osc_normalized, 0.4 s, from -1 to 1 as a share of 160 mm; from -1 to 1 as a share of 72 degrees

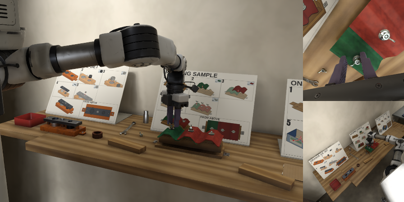R 749 -247 87, 0 1 -100, -43 -90 -1, 30. Base. Camera -139 -675 396, 84 50 -22, 52 -86 3

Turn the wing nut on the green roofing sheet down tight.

[-0.102, 0.188, -0.003, 0.000, -0.004, 0.082, 0.45, 0.000, 0.000, 0.000]
